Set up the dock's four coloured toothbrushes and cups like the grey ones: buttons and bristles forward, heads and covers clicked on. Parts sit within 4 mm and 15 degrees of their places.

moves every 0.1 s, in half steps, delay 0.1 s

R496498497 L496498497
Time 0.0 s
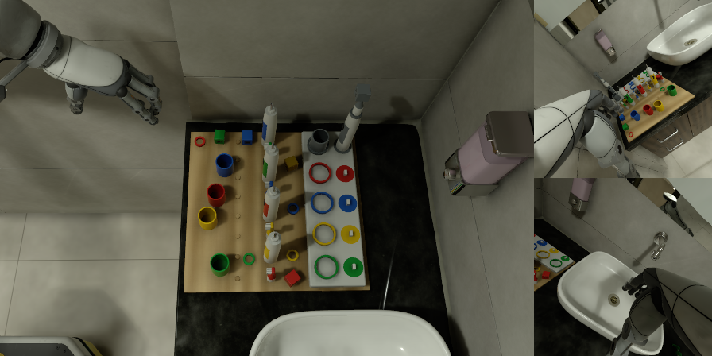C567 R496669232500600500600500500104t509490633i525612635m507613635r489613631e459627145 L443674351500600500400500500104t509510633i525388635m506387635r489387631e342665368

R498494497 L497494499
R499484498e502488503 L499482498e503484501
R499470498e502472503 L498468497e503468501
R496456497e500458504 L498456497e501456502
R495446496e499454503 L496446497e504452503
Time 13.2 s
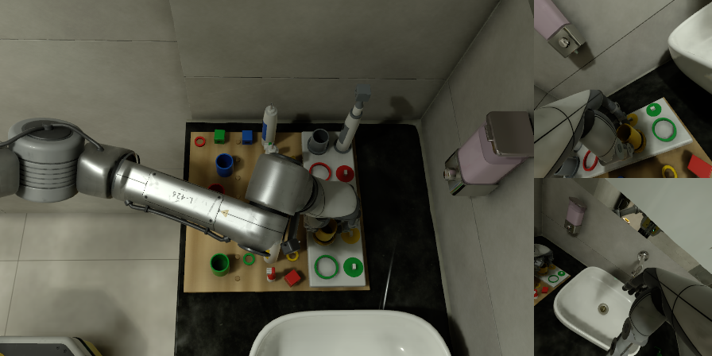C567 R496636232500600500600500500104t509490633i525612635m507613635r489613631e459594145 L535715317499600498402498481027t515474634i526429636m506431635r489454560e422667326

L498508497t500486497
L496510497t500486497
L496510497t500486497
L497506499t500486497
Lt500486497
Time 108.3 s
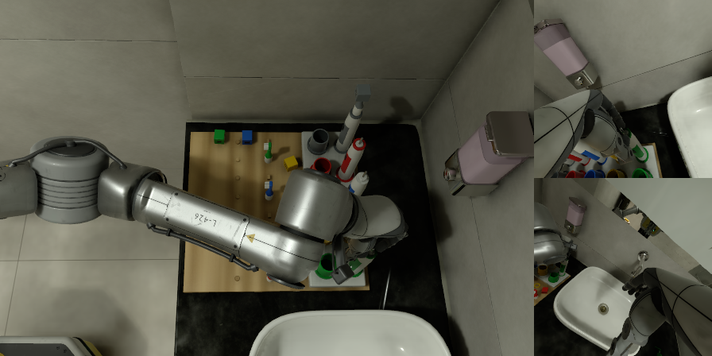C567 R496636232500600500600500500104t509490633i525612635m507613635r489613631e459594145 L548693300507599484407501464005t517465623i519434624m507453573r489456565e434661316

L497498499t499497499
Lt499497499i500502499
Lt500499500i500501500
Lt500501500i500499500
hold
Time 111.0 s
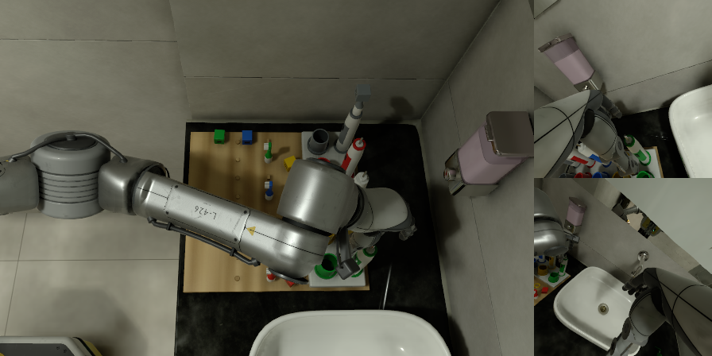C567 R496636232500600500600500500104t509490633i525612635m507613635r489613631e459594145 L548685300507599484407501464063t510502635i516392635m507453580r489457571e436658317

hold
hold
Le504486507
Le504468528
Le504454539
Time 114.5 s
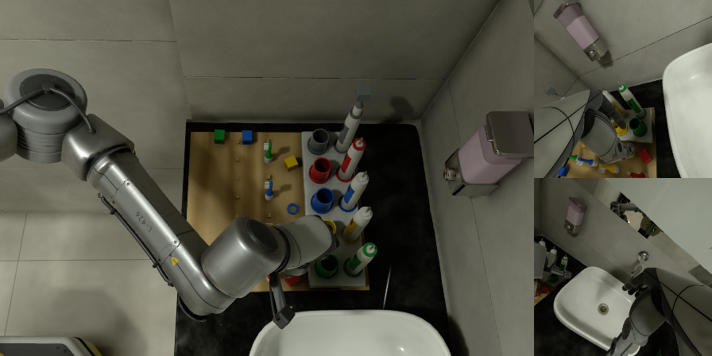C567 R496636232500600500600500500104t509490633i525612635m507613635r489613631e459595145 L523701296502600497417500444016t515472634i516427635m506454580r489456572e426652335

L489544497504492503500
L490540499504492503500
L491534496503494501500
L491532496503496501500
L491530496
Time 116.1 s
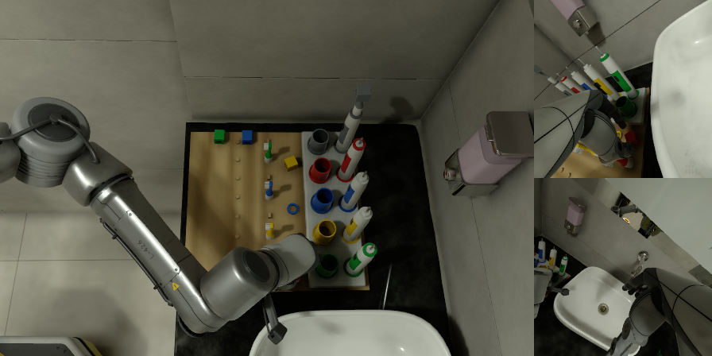C567 R496636232500600500600500500104t509490633i525612635m507613635r489613631e459594145 L519721296500600500421500439015t515471634i516427636m506454580r489456572e424661330

L498522497
L496516497
L496510497
L499504498
hold
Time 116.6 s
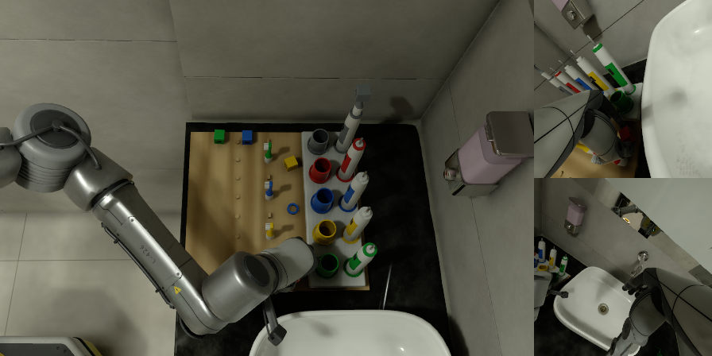C567 R496636232500600500600500500104t509490633i525612635m507613635r489613631e459594145 L519726296500600500421500438015t515471634i516427636m506454580r489456572e424663328

L497498499
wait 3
Lt501497500i500504500
Lt501495500i500505500
Li500506500
Lt500496500i500506500
Lt500495499i501507498r500500499
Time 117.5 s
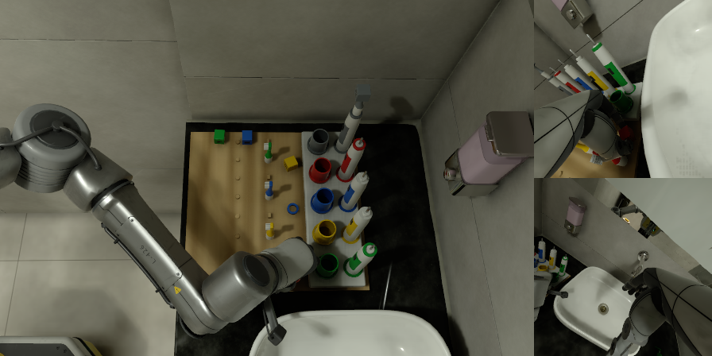C567 R496636232500600500600500500104t509490633i525612635m507613635r489613631e459594145 L519726296500600500421500438009t516468634i517431636m506453580r489456572e423663328

Lt502480493i504520492m500500497r500500497
Lt504466485i506532484
Lt504462482i506535482m500500496r500500497
L498490497t505463483i506535482m500500497r500500497
L498478497t504464483m500500497r500500497
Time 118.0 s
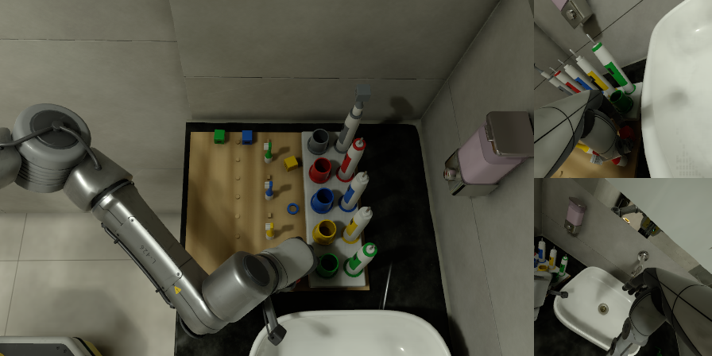C567 R496636232500600500600500500104t509490633i525612635m507613635r489613631e459594145 L519726296500600500421500438006t516465634i518434635m507453577r489456569e423663328

L503462494500508500500t504464483m500500497r500500497
L511450487500520500500t504463483m500500497r500500497
L520446478500528500500t504464483m500500497r500499497
L528452468500532500500t504463483m500500497r500499497
L521460472500532500500t504463483m500500497r500499497e520468503
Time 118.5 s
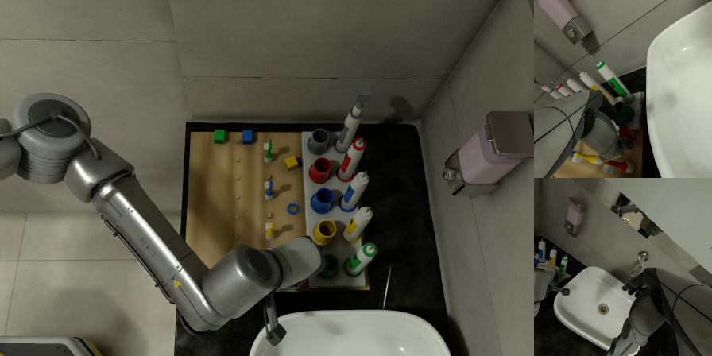C567 R496636232500600500600500500104t509490633i525612635m507613635r489613631e459594145 L522717293500600500415500448006t516465634i517434635m507453573r489456564e425659331

L504460482500530500500t504463483m500500497r500499498e507468517
L477462499500528500500t504463483m500499497e487470537
L456462515499532498500t504463483r500498499
L446466526497536499500t504463482
L444470527498536501500t504463482m500499499
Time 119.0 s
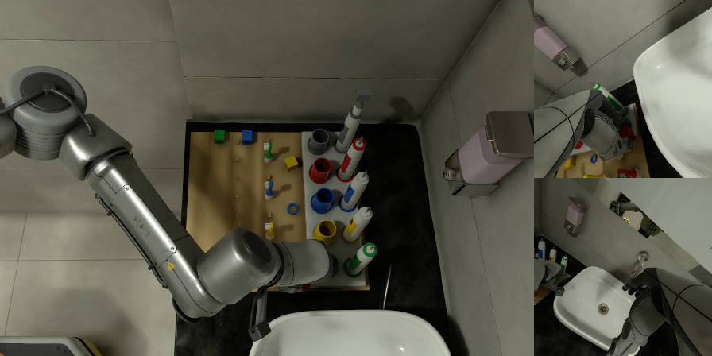C567 R497636231500600500600500500104t509490633i525612635m507613635r489613631e459594145 L521707291500600500404500473006t516465634i517434635m507452568r489454561e423651338

L448480522499530503500t504463483
L458488515498524501500t504464483
L470502508500516500500t504464483
L483518503t504464483
L491522500t504464483
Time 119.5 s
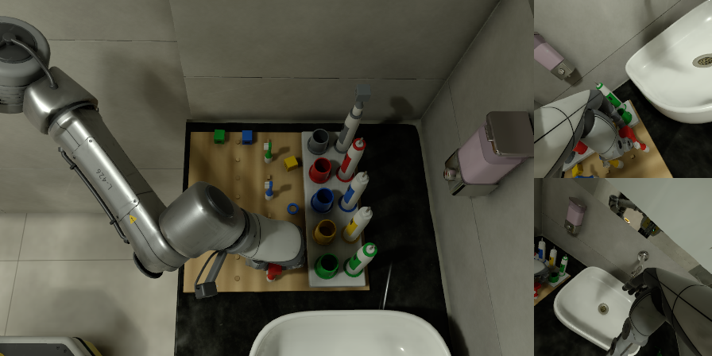C567 R496636232500600500600500500104t509490633i525612635m507613635r489613631e459594145 L509703296500600500400500498007t516465634i517434635m507451567r489453560e413644350

L496512497t504464483
Lt504464483
Lt504464483
Lt504464483
Lt504464483
Lt504464483
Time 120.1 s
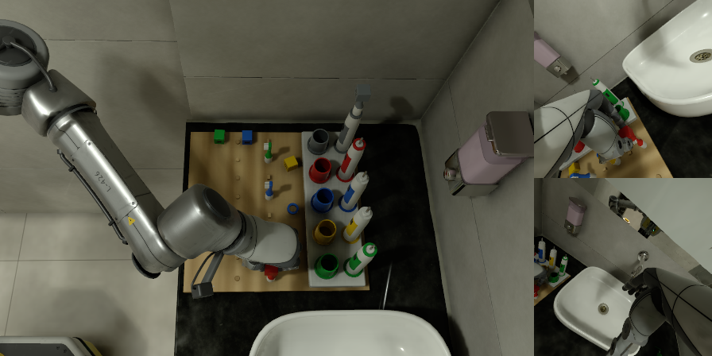C567 R496636232500600500600500500104t509490633i525612635m507613635r489613631e459594145 L508707296500600500400500498007t516465634i517434635m507451567r489453560e412645350

L499500498t504464483
L499504498t504464483
L499510498t504464483
L497514499t504463483
L497512499t504463483
Lt504464483
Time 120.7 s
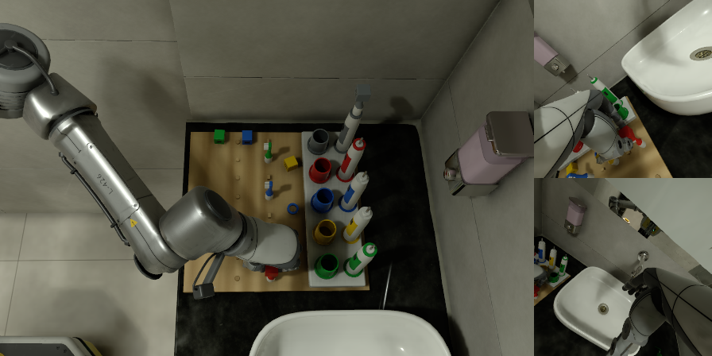C567 R496636232500600500600500500104t509490633i525612635m507613635r489613631e459594145 L509709297500600500400500498007t516465634i517434635m507451567r489453560e412647350

Lt504464483
Lt504464483
Lt504463482
L496502497t504463482
L496512497t504464483
L498516497t504464483
L499516498t504464483
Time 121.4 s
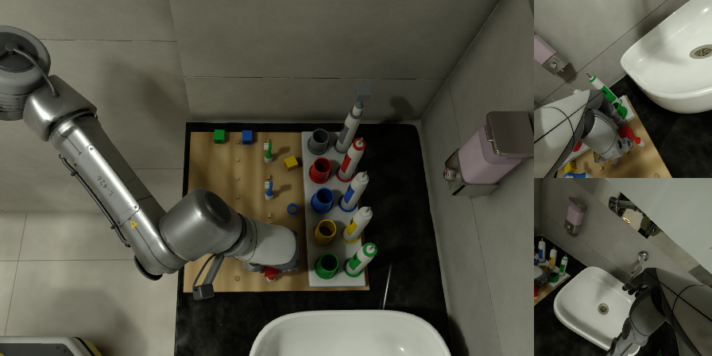C567 R496636232500600500600500500104t509490633i525612635m507613635r489613631e459594145 L509711297500600500400500498007t516465634i517434635m507451567r489453560e412648349

L497514499500500500500t504464483
L496516500t504464483
L496522500t504464483
L496526500t504464483
L496526500t504464483
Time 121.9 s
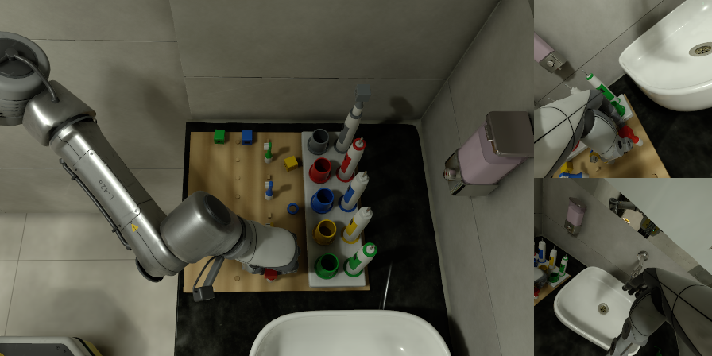C567 R496636231500600500600500500104t509490633i525612635m507613635r489613631e459594145 L509713296501600499400501498007t516465634i517434635m507451567r489453560e411650348

Lt504464483
Lt504464483
Lt504464483i507535482
Lt504464483
Lt504464483
Lt504464484
L496520500t504464484
L496508500t504464484e504496500
L497498499t504464484
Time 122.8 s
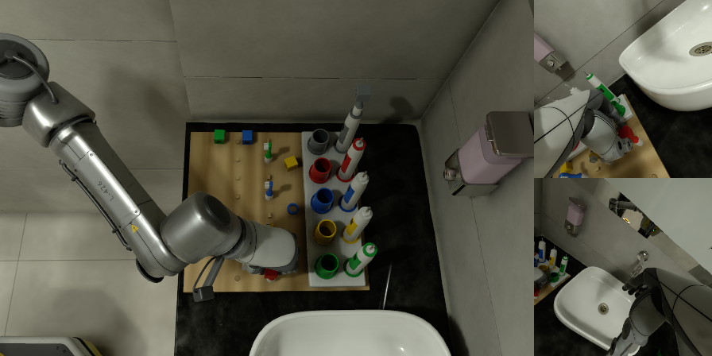C567 R496636231500600500600500500104t509490633i525612635m507613635r489613631e459595145 L509713296501600499400501498007t516466633i517434635m507451567r489453560e412650348

L497490499t504464484
L497482499t504463483
L496472497t505463483
L495468496t505463483
L495470496t505463483
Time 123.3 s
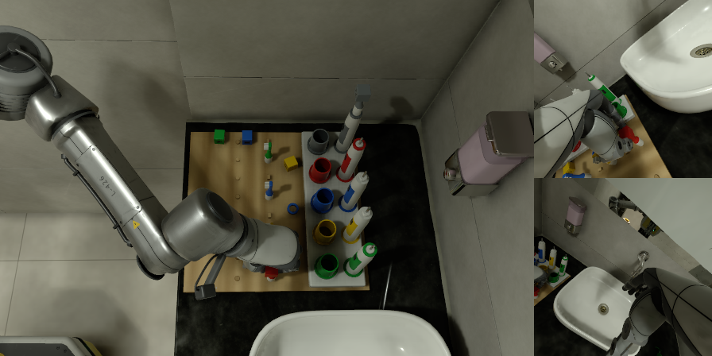C567 R497636232500600500600500500104t509490633i525612635m507613635r489613631e459595145 L509710297500600499400500498007t516466633i517434635m507451567r489453560e412647349

L497476499t505463483
L500484500t505463483
L499490498t505463483
Lt505463483
Lt505463483
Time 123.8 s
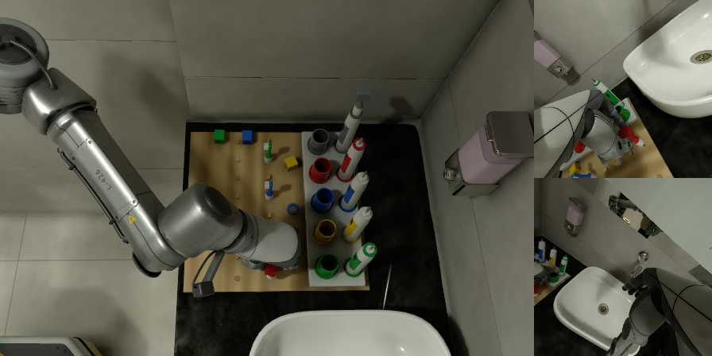C567 R497636232500600500600500500104t509490633i525612635m507613635r489613631e459594145 L509706297500600499400500498007t516466633i517434635m507451567r489453560e412645350

Lt505463483
Lt505463483
Lt505463483
Lt505463483
L503490505t505463483
L513480520t505463483
L528466537t505463483
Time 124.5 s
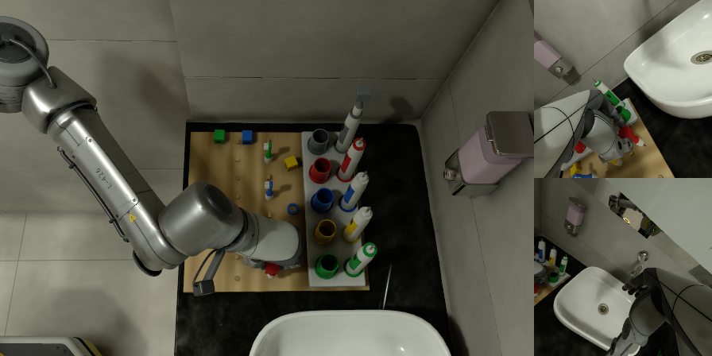C567 R496636232500600500600500500104t509490633i525612635m507613635r489613631e459594145 L509704297500600499400500498007t516466633i517434635m507451567r489453560e412644351

L538456552t505463483
L547446563t505463483
L552442569t505463483
L554438573t505463483e524454498
L554436573501500497500t505463483e525456495
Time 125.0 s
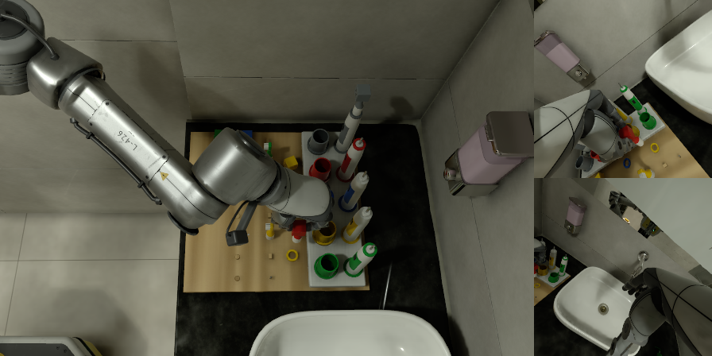C567 R496636232500600500600500500104t509490633i525612635m507613635r489613631e459594145 L521693313499600499400499498007t516466633i517434635m507451567r489453560e415635352

L553436574t505463483e529460491
L553438574t505463483
L552438576t505463483
L551438575t505463483
L547438572t505463483
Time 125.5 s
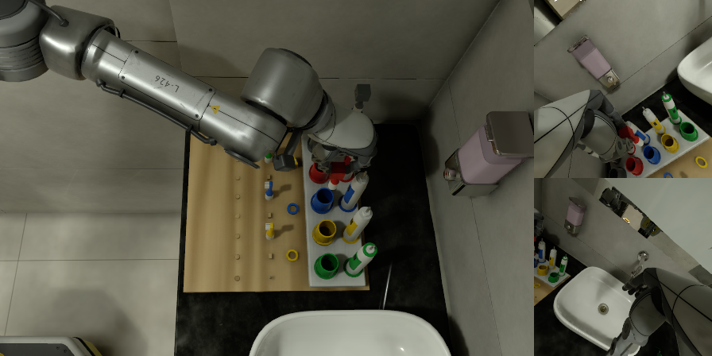C567 R496636232500600500600500500104t509490633i525612635m507613635r489613631e459594145 L536677333500600499400500498007t516466633i517434635m507451567r489453560e421624350

L543440568t505463483
L535450558t505463483
L525462545t505463483
L516482528503500498500t505463483
L509504511t505463483
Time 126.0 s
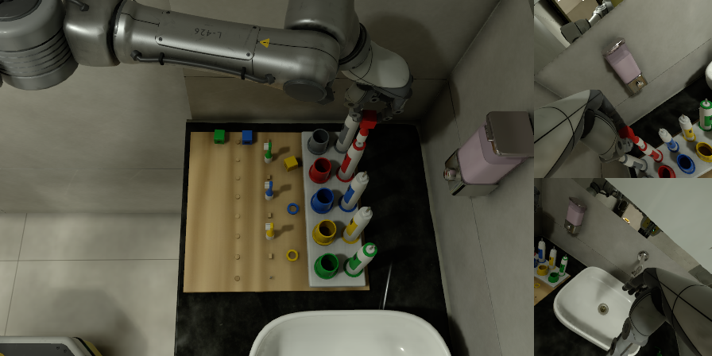C567 R497636232500600500600500500104t509490633i525612635m507613635r489613631e459594145 L546666348500600499400500498007t516466633i517434635m507451567r489453560e431618343

L503516501t505463483
Lt505463483
Lt505463483
Lt505463483
Lt505463483
Lt505463483
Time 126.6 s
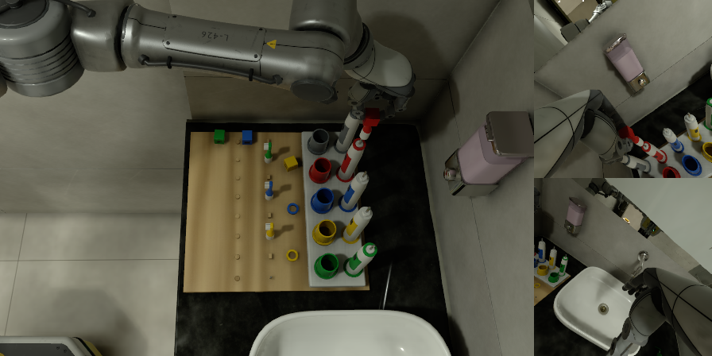C567 R496636232500600500600500500104t509490633i525612635m507613635r489613631e459594145 L547668350501600500400501498007t516466633i517434635m507451567r489453560e432619342

Lt505463483
L495500496t505463483
L493502495t505463483
L493506495t505463483
L494508497t505463483
L496508497t505463483
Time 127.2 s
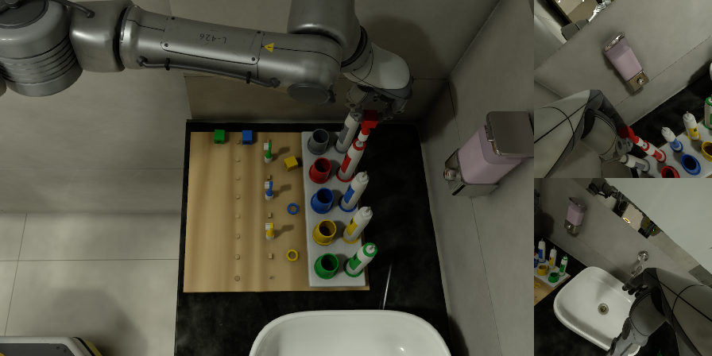C567 R496636232500600500600500500104t509490633i525612635m507613635r489613631e459594145 L546669349501600500400501498007t516466633i517434635m507451567r489453560e432619342

L496506497t505463483
L496504497t505463483
Lt505463483
Lt505463483
Lt505463483
Lt505463483
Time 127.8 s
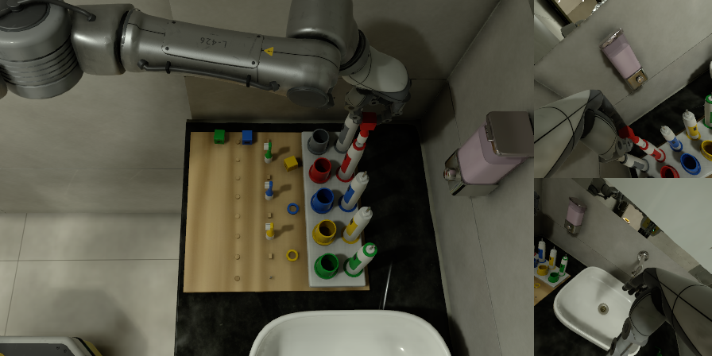C567 R496636232500600500600500500104t509490633i525612635m507613635r489613631e459594145 L546671349501600500400501498007t516466633i517434635m507451567r489453560e432620342

L495502496t505463483
L495510496t505463483
L496516497t505463483
L496522497t505463483
L496524497t505463483
L496522497t505463483
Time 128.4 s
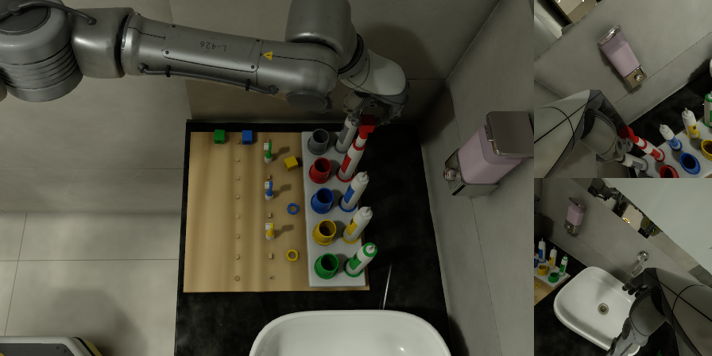C567 R496636231500600500600500500104t509490633i525612635m507613635r489613631e459594145 L546673349501600500400501498007t516466633i517434635m507451567r489453560e432622342

L496526497t505463483
L496532497t505463484
L496534497t505464484
Lt505464483
L496522497t505464483
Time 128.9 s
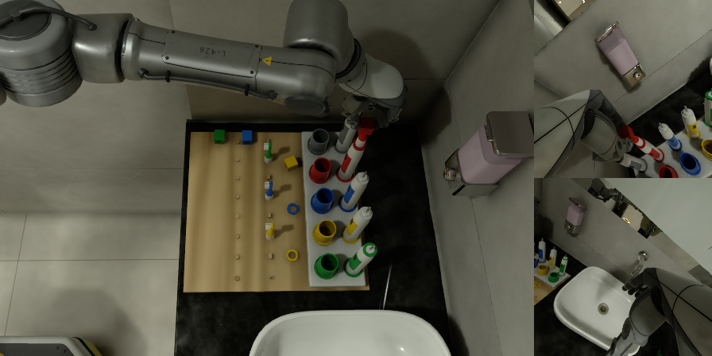C567 R496636231500600500600500500104t509490633i525612635m507613635r489613631e459595145 L546675349502600500400502498007t516466633i517434635m507451567r489453560e432623341

L497512499t504464484
L497506499t504464484
L497502499t504464484
L496500497t505464483
Lt505463483
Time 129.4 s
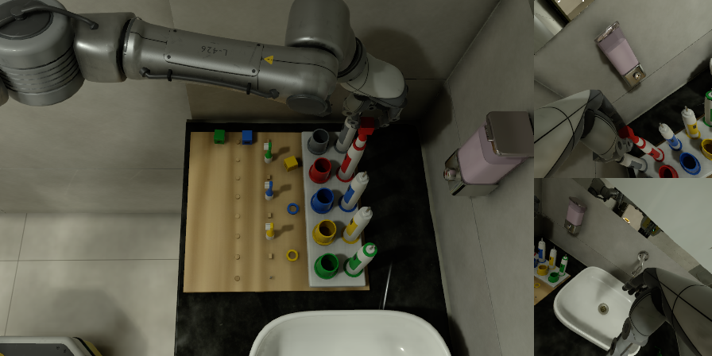C567 R497636232500600500600500500104t509490633i525612635m507613635r489613631e459595145 L546675349501600500400501498007t516466633i517434635m507451567r489453560e432623341

Lt505463483
Lt505463484
Lt505463483
Lt502481494i503519493
Lt500500499i500501500
Lt500501500i500499500
hold
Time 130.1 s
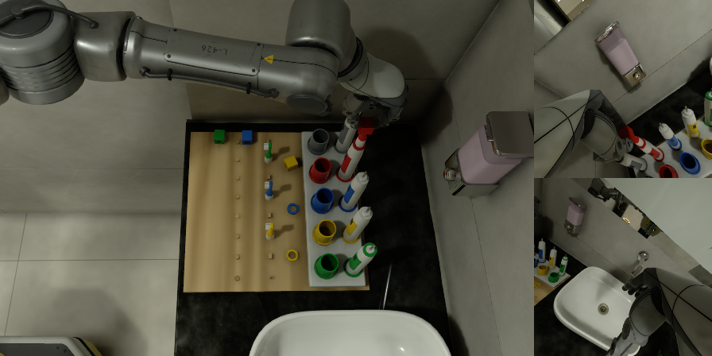C567 R496636232500600500600500500104t509490633i525612635m507613635r489613631e459594145 L546675349501600500400501498008t516467633i517434635m507451567r489453560e432623341

Li500499500
Lt500500499
Lt499504500i500496500m500500501
Lt499506500i500494500m500500502r500502505
Lt499505501i499494500m500502507
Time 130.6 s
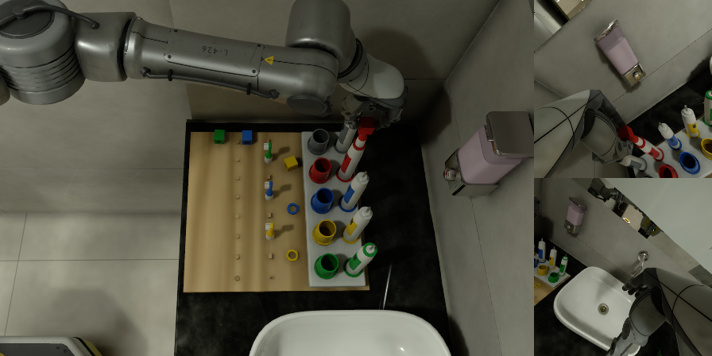C567 R496636232500600500600500500104t509490633i525612635m507613635r489613631e459594145 L546675349501600500400501498012t515469633i517431635m507451567r489453560e432623341

Lt500502501i500497500m500500507r500501506
L496486497m500500506r500501506e507492492
L496468497t500499500i500501500m500499504r500501505e506480494
L490456499499496498500r500501504
L483458503499492498500m500500502
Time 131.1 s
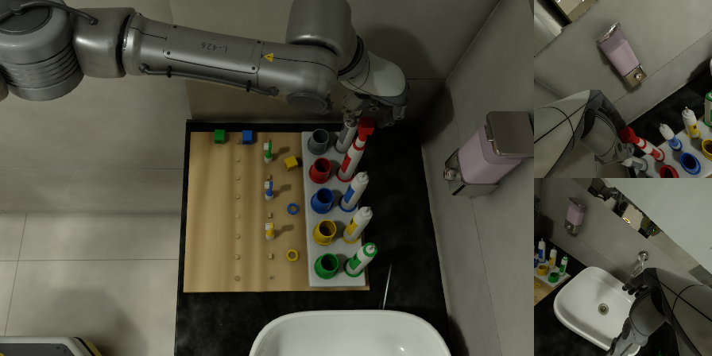C567 R497636232500600500600500500104t509490633i525612635m507613635r489613631e459594145 L546673349501600500400501498019t515473634i517425635m507452576r489456569e432621342

L466466510500484500500m500500502
L450478517500474500500
L437498519499468498500m500500502
L435516518499466498500m500501501
L438534512500466500500m500501501
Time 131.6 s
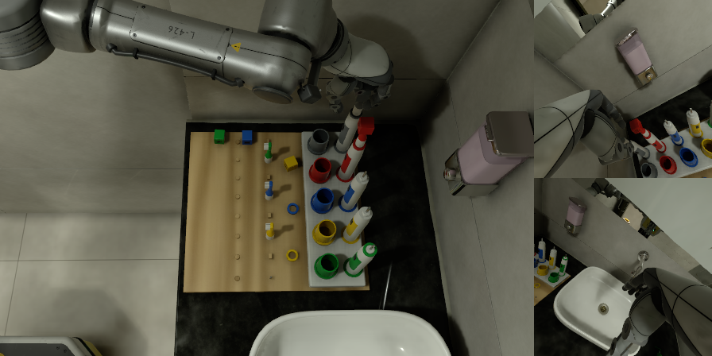C567 R496636232500600500600500500104t509490633i525612635m507613635r489613631e459594145 L537666353502600500402502481018t515473634i517426635m507452579r489456571e421618351

L445546508502464499500m500501501
L450552505502464499500
L450554505500464500500
L449554508500466500500
L449552510500466500500
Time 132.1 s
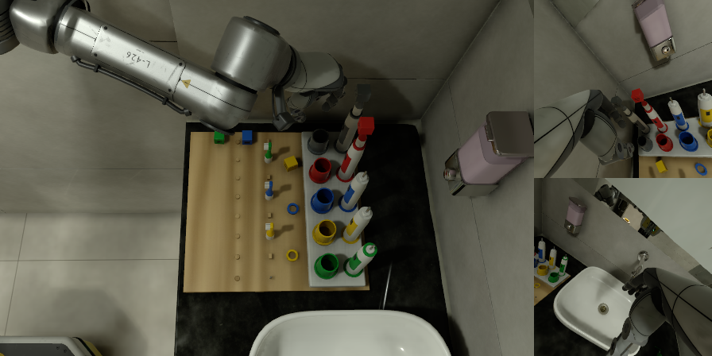C567 R497636231500600500600500500104t509490633i525612635m507613635r489613631e459595145 L524678356503600502413504451017t515473634i517426635m507453580r489456571e411623358

L449550510502464499500
L447550511502464499500
L447550511502466499500e489522501
L448550513500466500500
L447548516500464500500
